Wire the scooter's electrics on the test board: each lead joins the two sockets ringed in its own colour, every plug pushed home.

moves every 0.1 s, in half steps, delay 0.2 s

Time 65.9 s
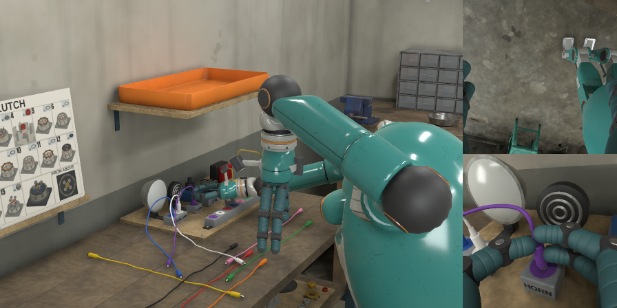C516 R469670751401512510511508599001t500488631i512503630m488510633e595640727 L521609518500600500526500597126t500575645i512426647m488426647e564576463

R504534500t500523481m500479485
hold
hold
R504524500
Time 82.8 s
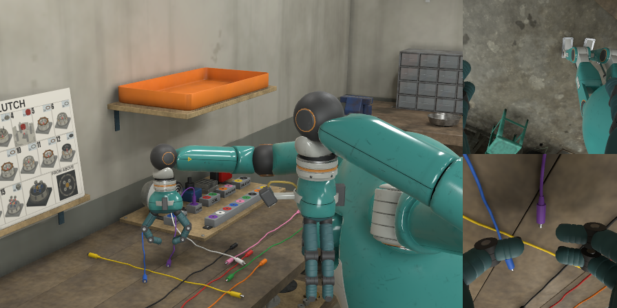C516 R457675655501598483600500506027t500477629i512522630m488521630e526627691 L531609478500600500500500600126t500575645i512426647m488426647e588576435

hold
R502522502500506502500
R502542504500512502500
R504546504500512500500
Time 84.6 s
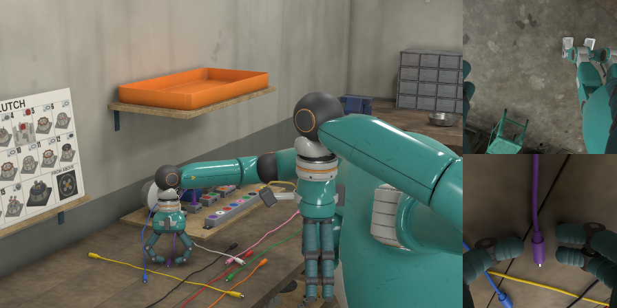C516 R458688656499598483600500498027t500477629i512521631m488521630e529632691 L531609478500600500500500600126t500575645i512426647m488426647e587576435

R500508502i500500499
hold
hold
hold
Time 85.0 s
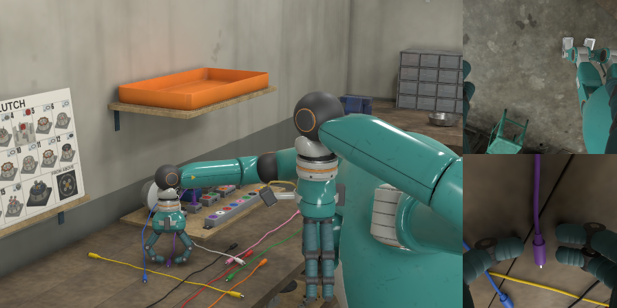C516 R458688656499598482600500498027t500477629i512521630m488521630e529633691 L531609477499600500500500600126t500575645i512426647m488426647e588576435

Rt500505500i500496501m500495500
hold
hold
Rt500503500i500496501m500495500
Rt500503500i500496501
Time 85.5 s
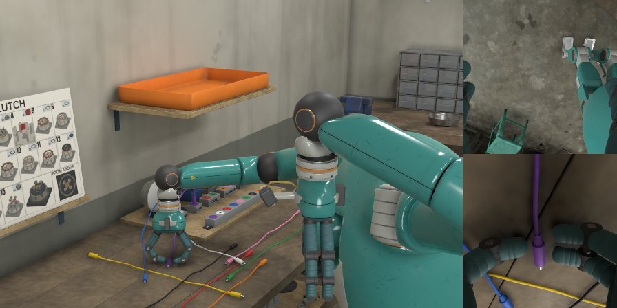C516 R458688657499598483600500498018t500482629i512518629m488517630e529633691 L531609477500600500500500600126t500575645i512426647m488426647e587576435

Rt500503500i500496501m500495500
Rt500503500i500496501m500495500
Rt500504500i500496501m500495500
Rt500504500i500496501m500495500
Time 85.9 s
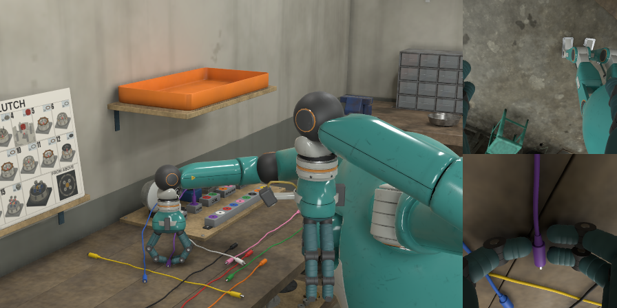C516 R458688657499598483600500498010t500485630i512513629m488512630e529633691 L531609477500600500500500600126t500575645i512426647m488426647e587576435

Rt500499500i500496501m500501500
Rt500499500i500501501m500499500
Rt500508495i500495497m500493496
Rt500516489i500489493m500486492
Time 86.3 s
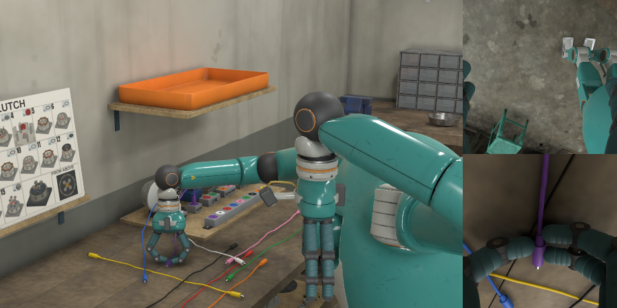C516 R458688657499598483600500498007t500486630i512510630m488511631e529633691 L531609477499600500500500600126t500575645i512426647m488426647e587576435

Rt500521485i500485491m500482489
R500498500i500485491
R500492500t500517488i500488493m500485491
R500486500t500514490i500490495m500486492
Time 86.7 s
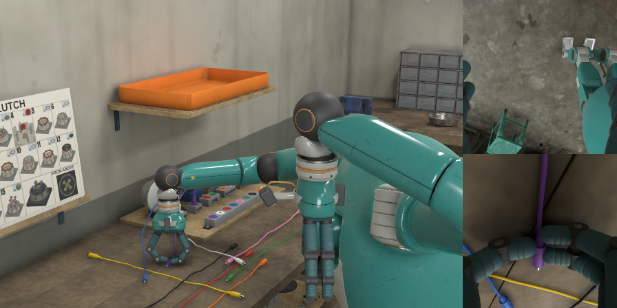C516 R458689657499598483600500498003t500489629i512508629m488509630e529633691 L531609478500600500500500600126t500575645i512426647m488426647e587576435

R500482500
R500478500
R500474500
R498478500
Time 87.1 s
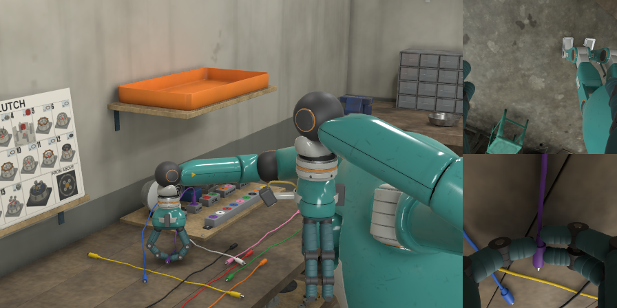C516 R458685657499598483600500498003t500489629i512508629m488509631e529631691 L531609478499600500500500600126t500575645i512426647m488426647e587576435

hold
R500498500
hold
hold
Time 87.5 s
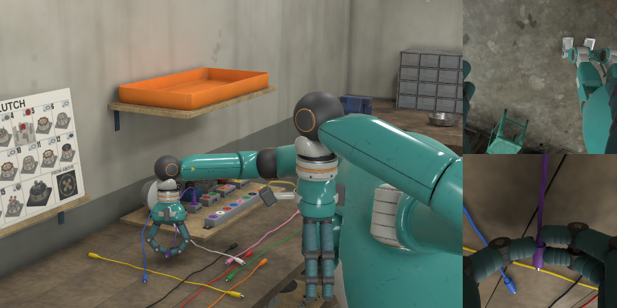C516 R458682657499598482600500498003t500489629i512508629m488509631e529630692 L531609478500600500500500600126t500575645i512426647m488426647e588576435

R516486491
R533470482
R541462476
R541462474e519494515
R537466478
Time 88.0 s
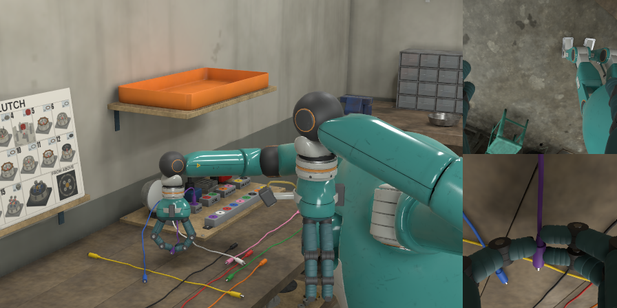C516 R464676653499598483600501498003t500489629i512508629m488509631e532628695 L531609478499600500500500600126t500575645i512426647m488426647e587576435

R533470482
R527474483
R521480487
R512488493
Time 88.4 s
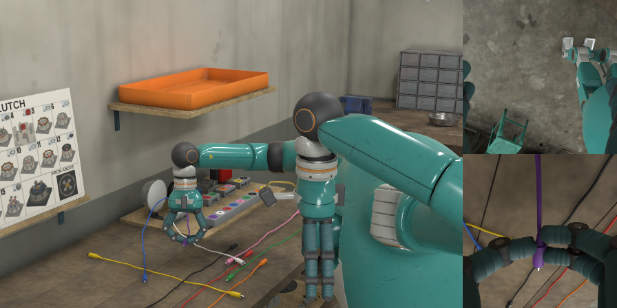C516 R471670649499598483600501498003t500489629i512508629m488509631e535626697 L531609478500600500500500600126t500575645i512426647m488426647e587577435

hold
hold
hold
B500499499
B498495495
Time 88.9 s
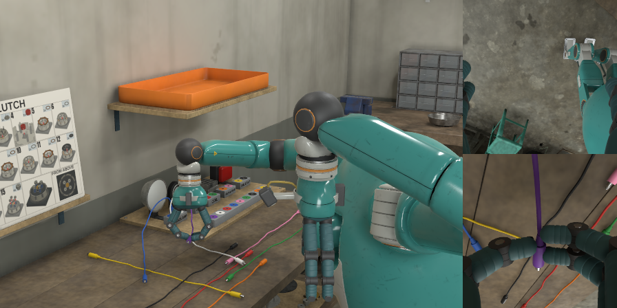C516 R473668648499598483600500498003t500489629i512508629m488509631e535625698 L531609478500600500500500600126t500575645i512426647m488426647e587577435

B496490490
B493483483
B491477477
B489472472
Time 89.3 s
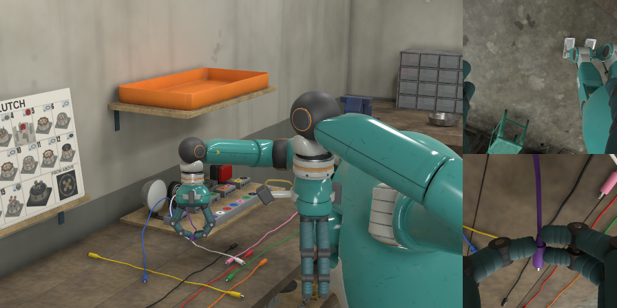C516 R477668655499598483600500495003t500489629i512508629m488509631e541625703 L530609483500600500503500600126t500575645i512426647m488426647e585577440

B488469469
B487467467
B486467466
B486468467
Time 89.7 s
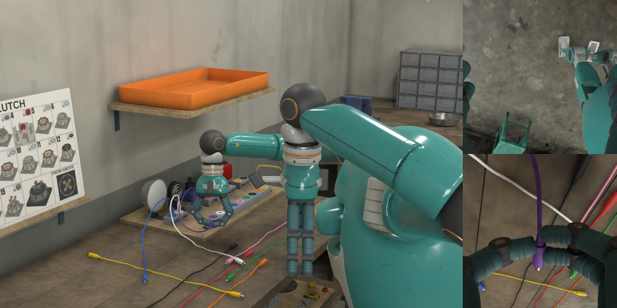C516 R491668679497598483599500486003t500489629i512508629m488509631e559625721 L528609503500600500512500599126t500575645i512426647m488426647e578577454

B487469469
B489473472
B491477476
B493482482
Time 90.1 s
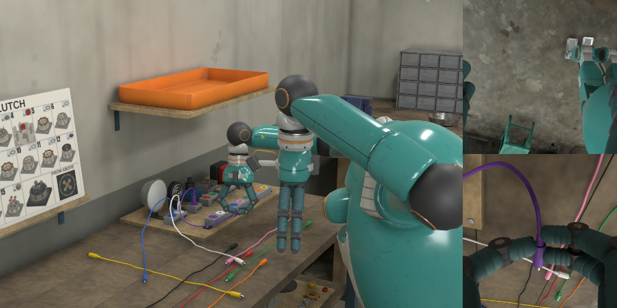C516 R508668702496598483597500476003t500489629i512508629m488509631e579625736 L528608523500600500522500598126t500575645i512426647m488426647e573576469

B496488488
hold
hold
hold
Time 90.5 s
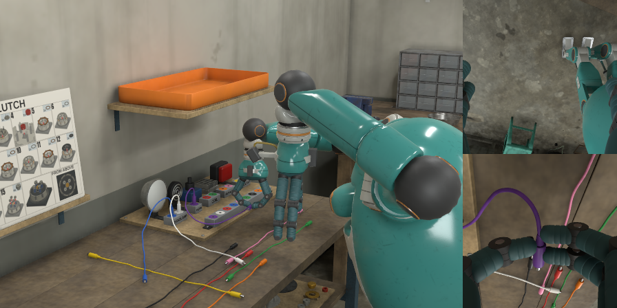C516 R515668711495598483596500472003t500489629i512508629m488509631e588625742 L528608531499600500526500597126t500575645i512426647m488426647e571576475

hold
hold
hold
hold
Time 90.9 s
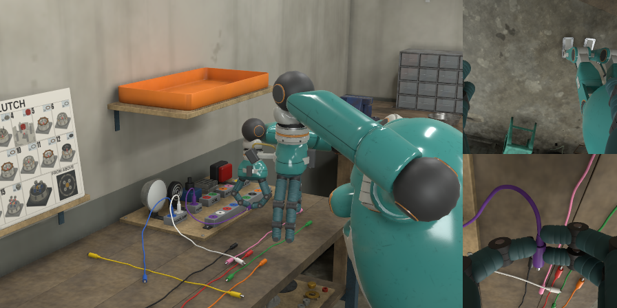C516 R515668710495598483596500473003t500489629i512508629m488509631e588625742 L528609530500600500526500597126t500575645i512426647m488426647e571577475

hold
R488490505502486500500
R475480511504472498500
R475482511508460498500
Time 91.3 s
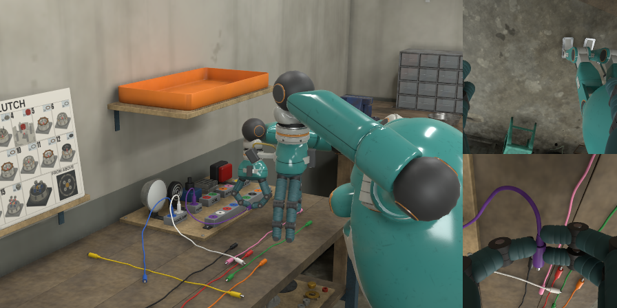C516 R514667710496599484597500477003t500489629i512508629m488509631e586625742 L528609530500600500526500597126t500575645i512426647m488426647e571577475

R480490507512448499500e464478494
R484492505514444499500e470470496
R486492507516444501500t500516490i500488494m500485492
R488494507518444505500t500515490i500489494m500486492
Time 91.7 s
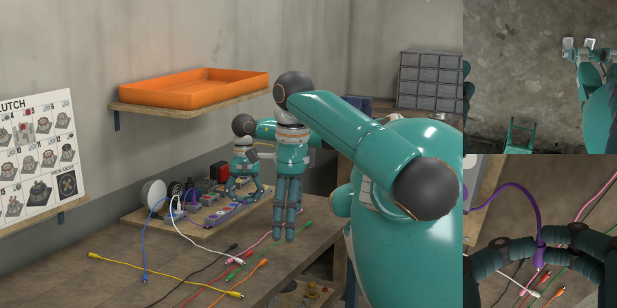C516 R509665712501600492599500513003t500489629i512508629m488509631e578620740 L527609530500600500526500597126t500575645i512426647m488426647e571577475

R488496503518444507500
R486494503518446509500
R486496505517446511500
R488496505517446515500
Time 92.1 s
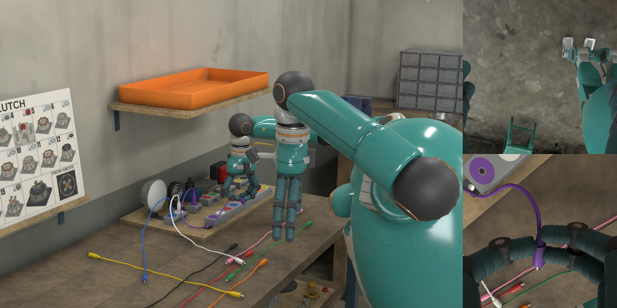C516 R506663714496600506585500553003t500489629i512508629m488509631e576618740 L528609530500600500526500597126t500575645i512426647m488426647e571577475

R488496505517448517500t500516489i500488493m500485491
R488498507517448521500
R490498507515448523500e541500514
R490498507513450527500t500518487i500486492m500483490e551500515
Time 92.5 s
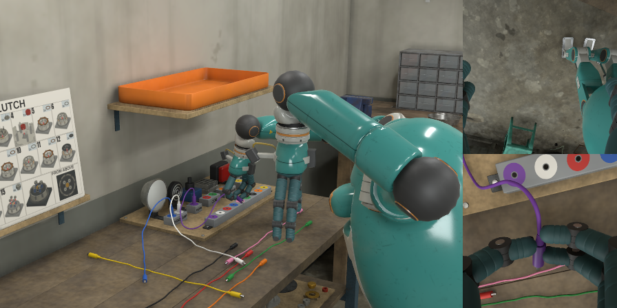C516 R503663715479597515557500582003t500489629i512508629m488509631e580616742 L528609530500600500526500597126t500575645i512426647m488426647e571577475

R488498507511452529500i500487492m500484490
R487498509508452530500m500483490
R489502509506452534500
R489502509504454536500i500486492
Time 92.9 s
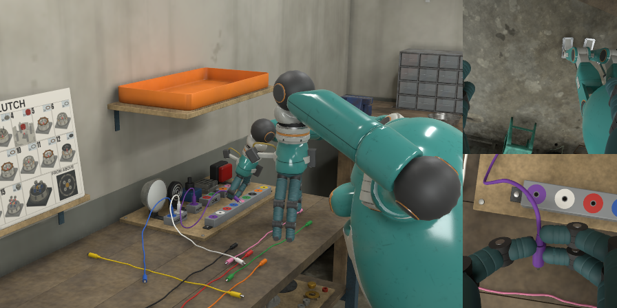C516 R499662717454588510523500597003t500489629i512508629m488509631e593614745 L528609530500600500526500597126t500575645i512426647m488426647e571576475

R488500507502456538500t500520485i500485491m500482488
R486502507498458542500t500517488i500487493m500484490
R484504509494462546500
R482502509491474550500t500519486i500486492m500482489
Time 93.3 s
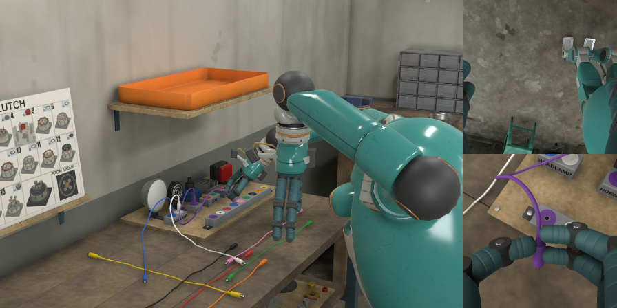C516 R496662718429570492489500599003t500489630i512508629m488509631e607610747 L528609530500600500526500597126t500575645i512426647m488426647e571576475

R482502507489484552500t500521484i500484490m500481488
R482504501489498550500t500519486i500486491m500482489
R482502501492512544500
R484504505492520536500t500518488i500487493m500484490
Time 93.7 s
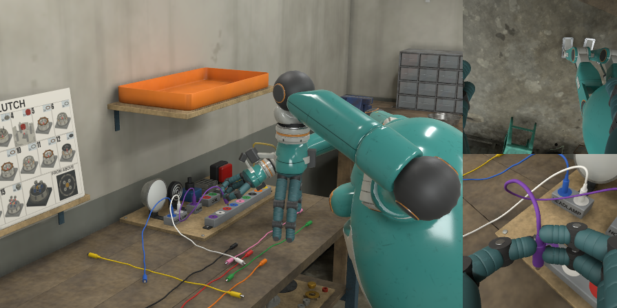C516 R492661719411539479477500597002t500489630i512508630m488509631e615620746 L528609530500600500526500597126t500575645i512426647m488426647e571576475

R480502507494522530500
R472506505497518518500t500516489i500489494m500485491
R466508504500510508500i500488493e476568459
R474506501500504504500
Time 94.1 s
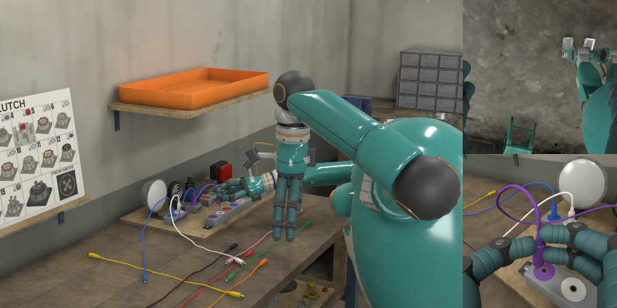C516 R487662721402519491491500600003t500489630i512508630m488509632e619650734 L528609530500600500526500597126t500575645i512426647m488426647e571576475

hold
hold
hold
R504508500508498506500
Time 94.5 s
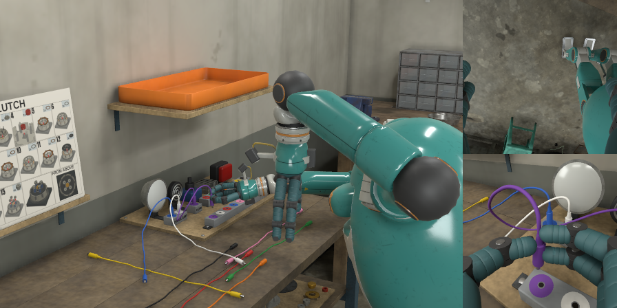C516 R484662721402517493493500600003t500489630i512508630m488509632e616655731 L528609530499600500526500597126t500575645i512426647m488426647e571576475

R506518498515498511500e511520485
R508522498513498511500e511522483
R506520498510498507500e509514486
R502516498e502508492
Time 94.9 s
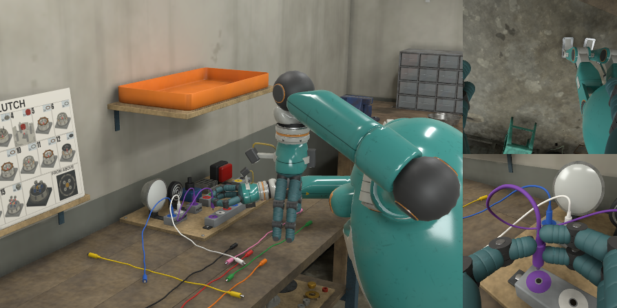C516 R485666721401511493492492599003t500489630i512508630m488509632e618658728 L528609530500600500526500597126t500575645i512426647m488426647e571577475

R500514500e500506494
R498512500500500500500
R498508500
R500510500
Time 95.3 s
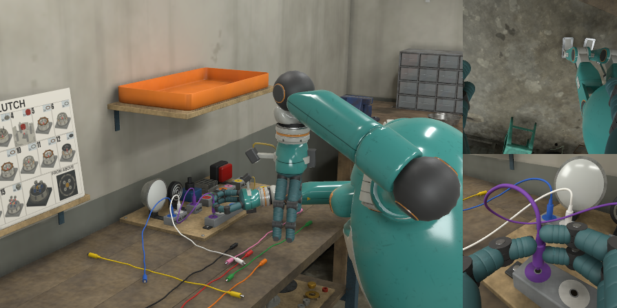C516 R485668721401510493492490599003t500489630i512508630m488509632e618659727 L528609530499600500526500597126t500575645i512426647m488426647e571576475

R500508500
R500508500
R502510500
R502514500t500517488m500484490
